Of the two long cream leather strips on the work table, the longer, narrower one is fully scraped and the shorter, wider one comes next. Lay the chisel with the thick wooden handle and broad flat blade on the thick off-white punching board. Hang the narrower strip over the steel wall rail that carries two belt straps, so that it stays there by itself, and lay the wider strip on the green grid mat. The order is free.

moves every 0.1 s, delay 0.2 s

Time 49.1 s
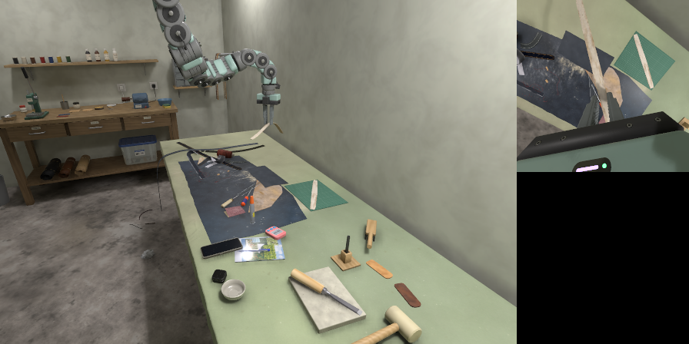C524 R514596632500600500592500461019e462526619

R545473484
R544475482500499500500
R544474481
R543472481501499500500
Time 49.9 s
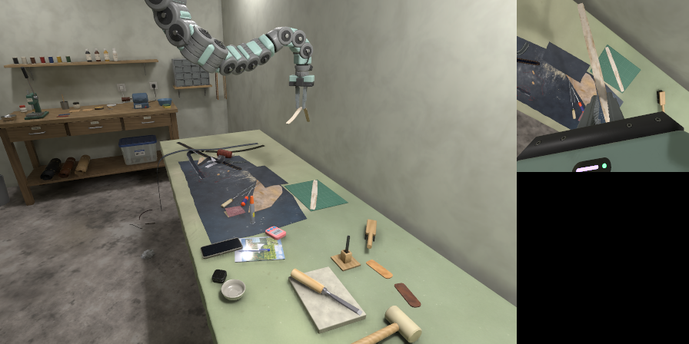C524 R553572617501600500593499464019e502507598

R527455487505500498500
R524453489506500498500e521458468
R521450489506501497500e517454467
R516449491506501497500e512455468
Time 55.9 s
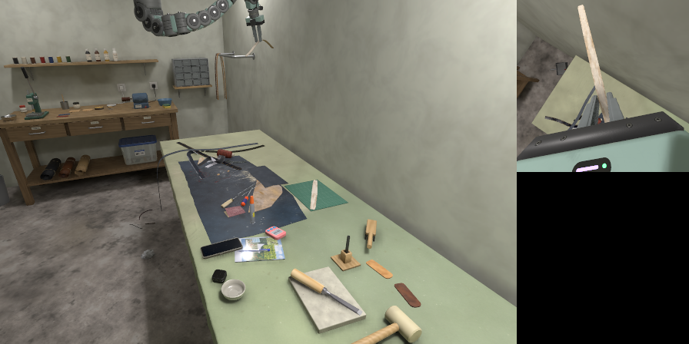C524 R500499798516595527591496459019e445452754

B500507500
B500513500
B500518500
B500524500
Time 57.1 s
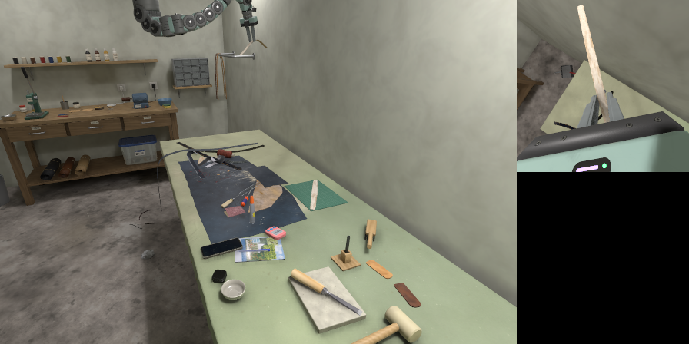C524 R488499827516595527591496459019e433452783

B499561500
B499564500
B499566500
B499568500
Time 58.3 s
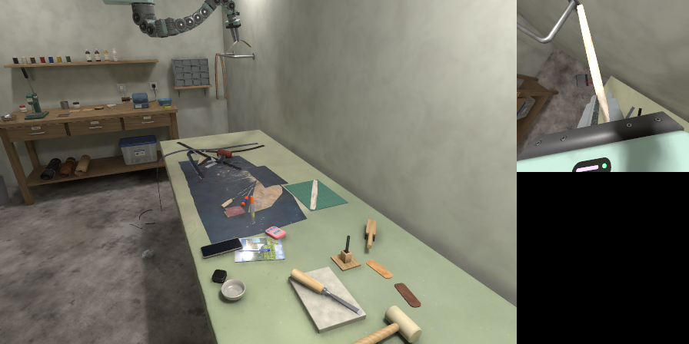C524 R455499909516595527591496459019e400452865

B499568500
B498566500
B498564500
B499561500
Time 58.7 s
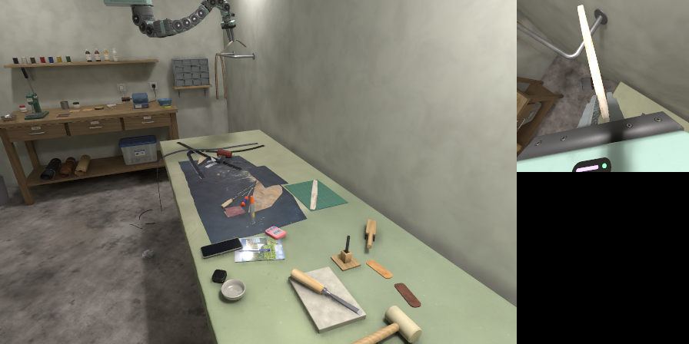C524 R443499938516595527591496459019e388452894

B499557500
B499554500
B499550500
B499546500
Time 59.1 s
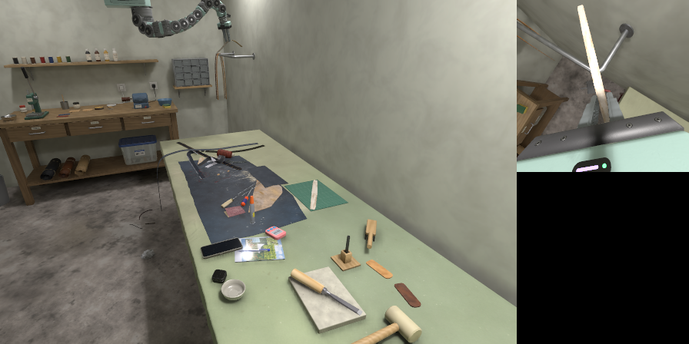C524 R432499964516595527591496459019e377452919

B499542500
B500538500
B500533500
B499528500
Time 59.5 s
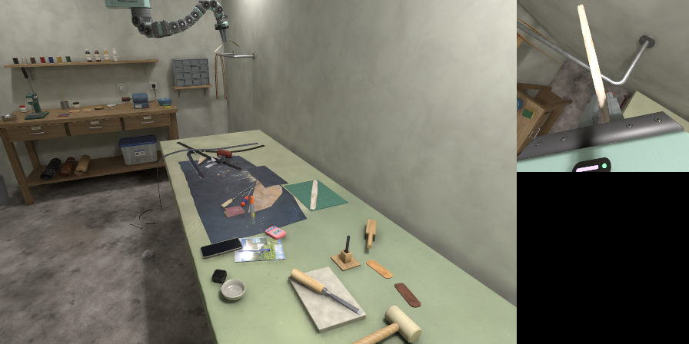C524 R424499983516595527591496459019e369452939

B499523500
B500517500
B500512500
B500507500
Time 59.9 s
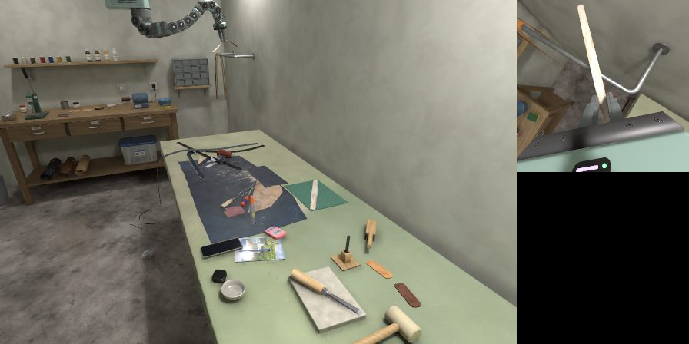C524 R419499995516595527591496459019e364452951

hold
hold
hold
hold
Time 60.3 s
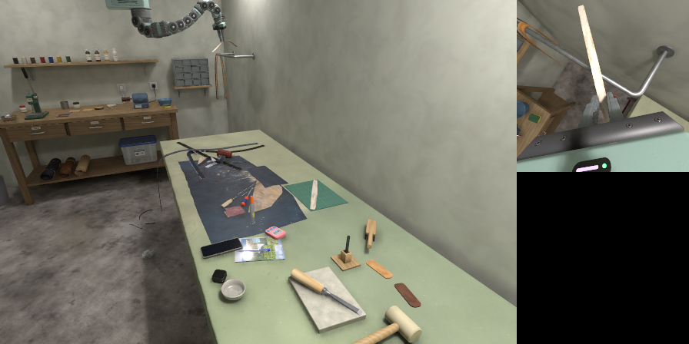C524 R418499998516595527591496459019e363452954

hold
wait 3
R498503504500503501500
R496506508499507501500
R494510512499511502500
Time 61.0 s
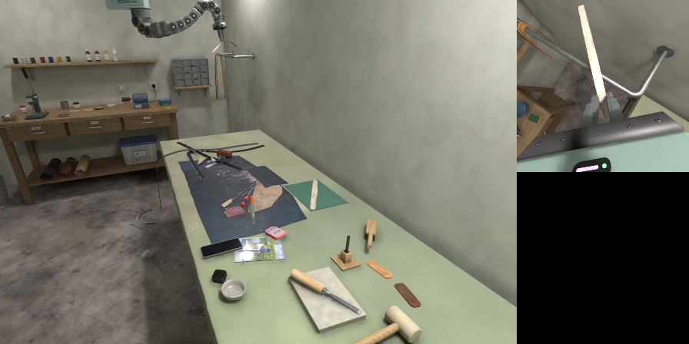C524 R418500998516595526591496458019e363452954

R493513514499514503500
R492515515498515504500
R493515515498516504500
R493514514498516503500
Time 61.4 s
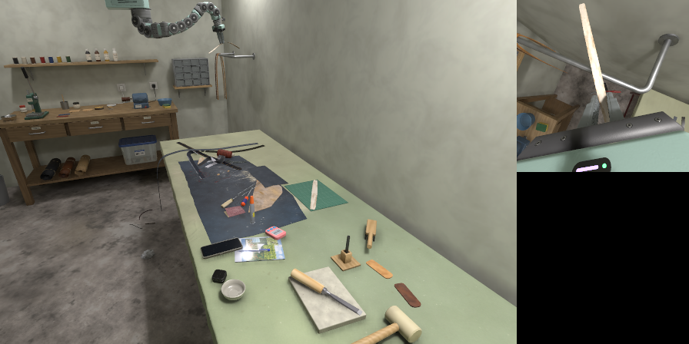C524 R415504999517596522583498444019e361454960

R493513513498515503500
R494512511499514503500
R494511511499513503500e495487506
R494511510498513503500
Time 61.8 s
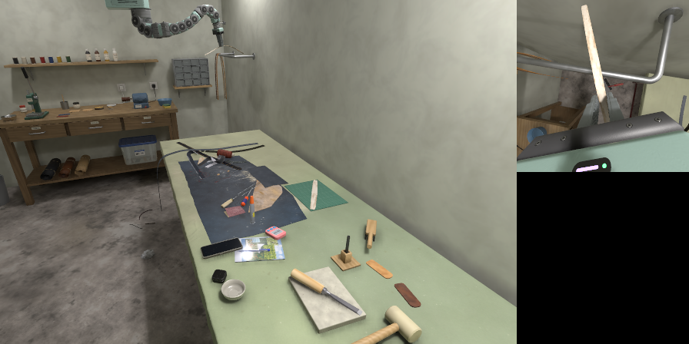C524 R412510999516598515567500426019e359456968

R496511507498514502500
R494512510499514503500
R495512508499514503500
R496511508499513502500
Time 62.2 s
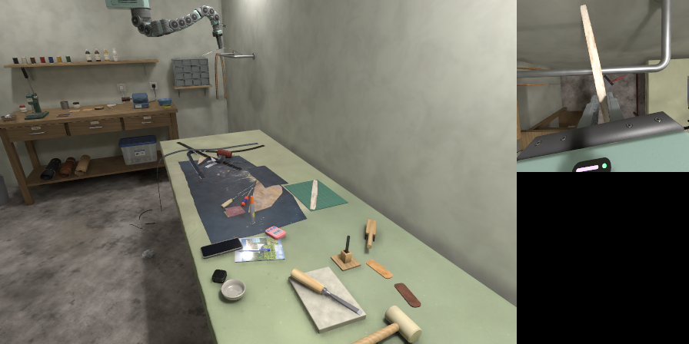C524 R410516999515598510551501414019e358453972

R496510507499512502500
R497507506499509502500
R498505504499506501500
R499502501500503500500
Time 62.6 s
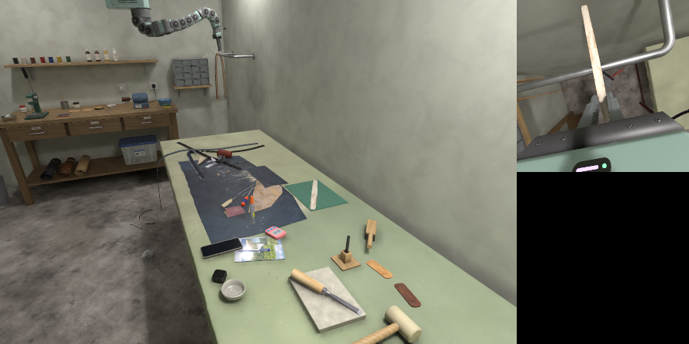C524 R408520999512599505534501406019e358454977

R500501501500501500500
hold
hold
hold
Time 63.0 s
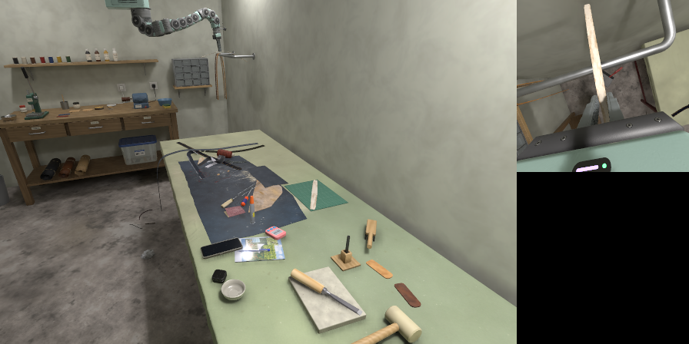C524 R408521999512599504530501404019e358454979

hold
hold
hold
hold
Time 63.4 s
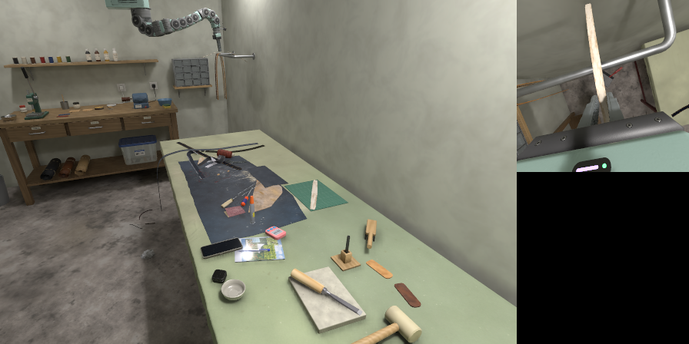C524 R408521999512599504530501405019e358454979

hold
hold
hold
hold
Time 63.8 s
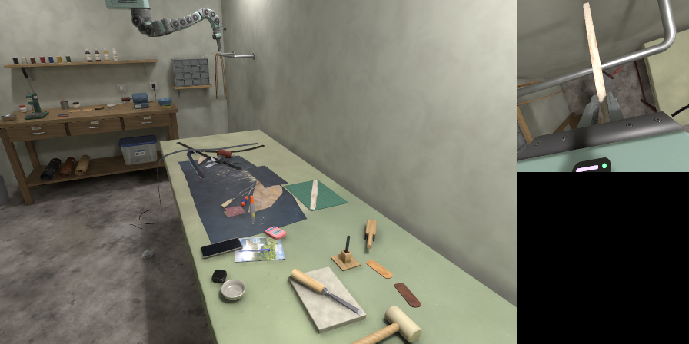C524 R408521999512599504530501405019e358454979

hold
hold
hold
hold
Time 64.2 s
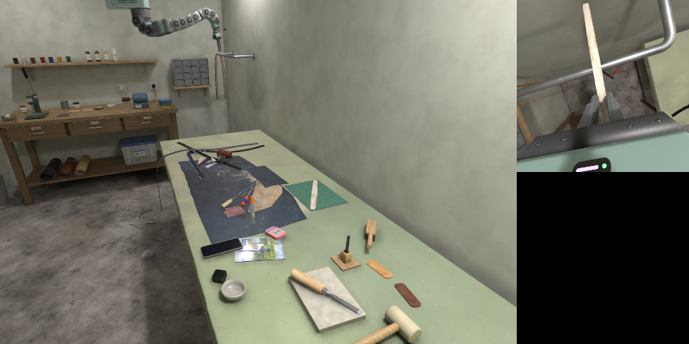C524 R408521999512599504530501405019e358454979

hold
hold
hold
hold
hold
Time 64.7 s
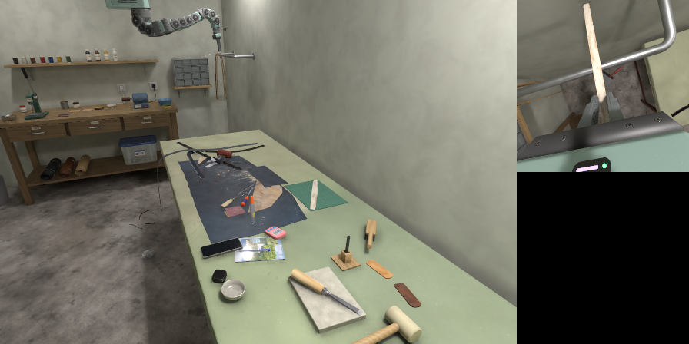C524 R408521999512599504530501405019e358454979

hold
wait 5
R501503500500498501500
R502507501499496501500
R503509502499495501500
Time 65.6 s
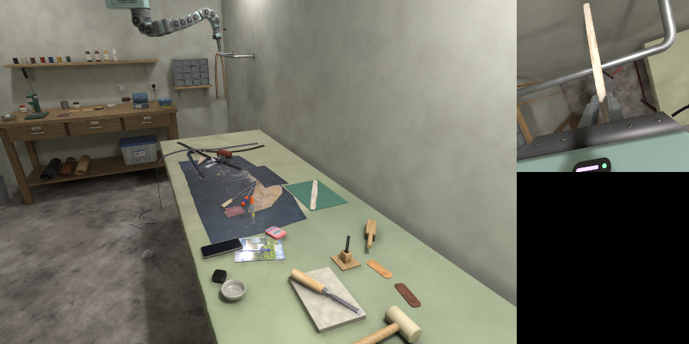C524 R408521999512599504530501405019e358454979

R503508502499495501500e504504506
R503508501499495501500
R503508501499495501500
R505507501e504508504
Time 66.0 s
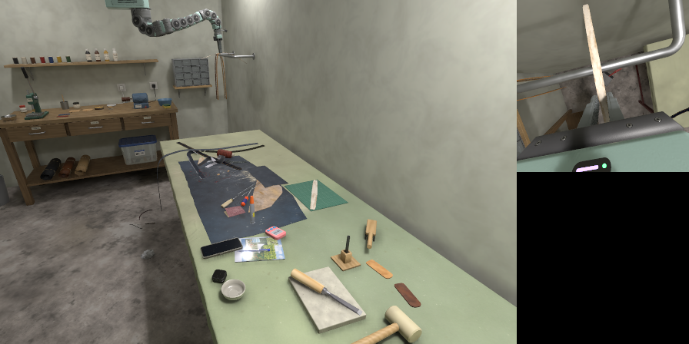C524 R409525999509599504536500407019e360455981

R504507501500499500500
R502508501500499498500
R502505500501499496500
R500504500502500495500
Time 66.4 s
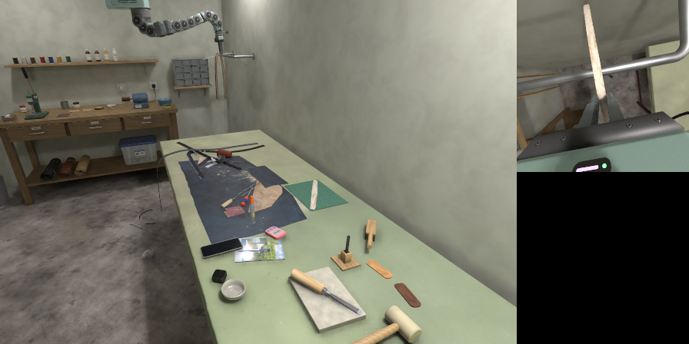C524 R410528999508600504541500409019e362457983

R500503500502500495500
R500503500502500495500
R500502500502500496500
R499502500
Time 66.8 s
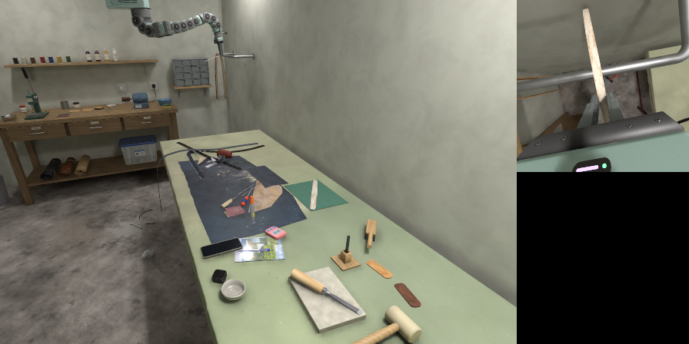C524 R411530999514599505541499409019e358461980

R499501500501500500523
hold
hold
hold
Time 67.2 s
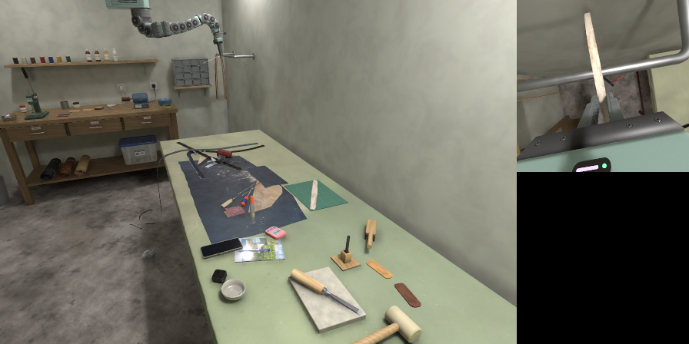C524 R411531999518598507541499409019e356463978

hold
hold
hold
hold
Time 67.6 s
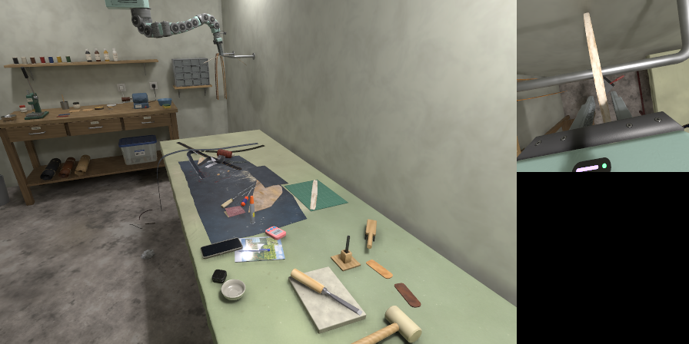C524 R411531999518598508541500409041e356463978

hold
hold
hold
R500492500
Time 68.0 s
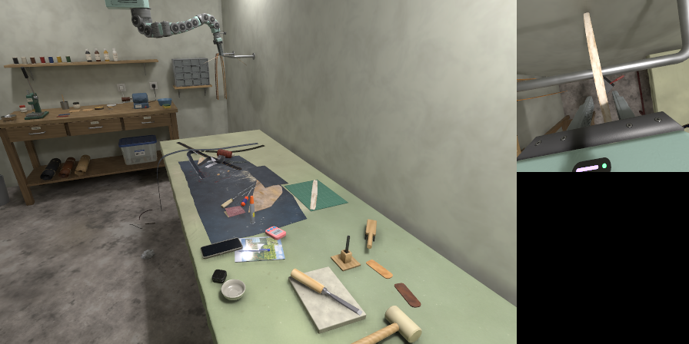C524 R411531999518598508541500409042e356463978

R500483500500500499538
R502476501500500498500
R503473502501500497500
R504469502502500495500
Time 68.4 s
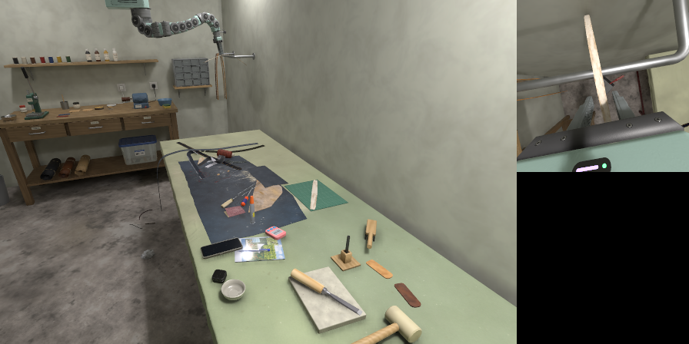C524 R410527999518598508541499409042e356461978

R503469501502500494500
R503474501502500494500
R503481501502500496500
R502490500501500498500
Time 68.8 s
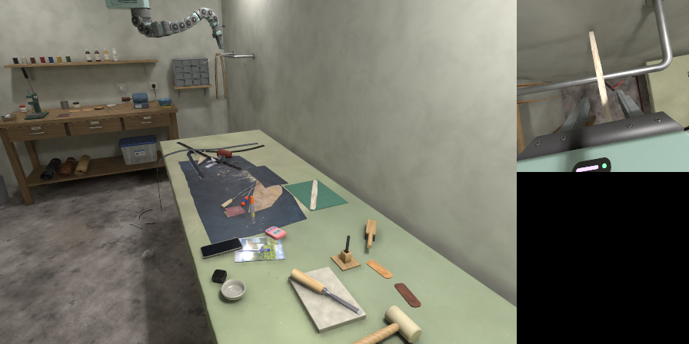C524 R412515999525596510541499409065e354457977

hold
hold
hold
hold
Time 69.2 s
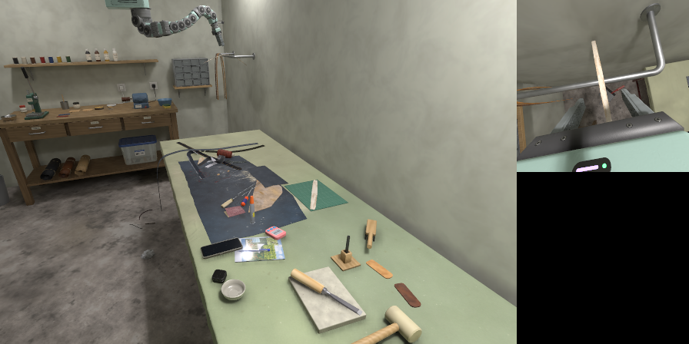C524 R413509999529595512541499409080e353455976

hold
hold
hold
hold
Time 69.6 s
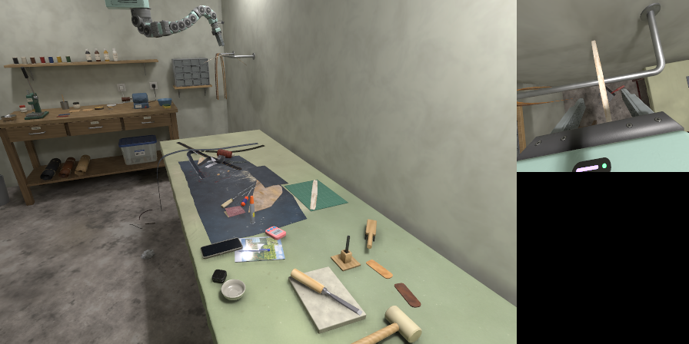C524 R413509999529595512541499409080e353456976

hold
hold
hold
hold
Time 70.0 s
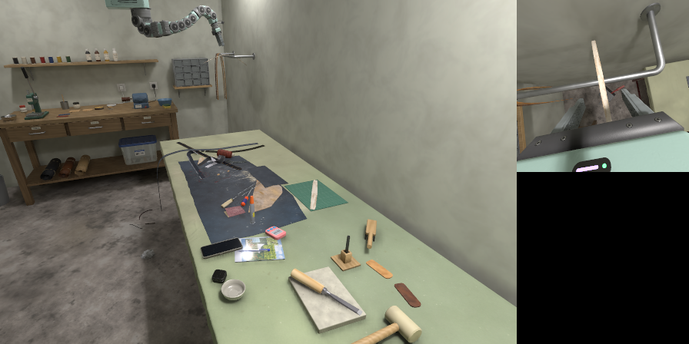C524 R413509999529595512541499409080e353456976

done
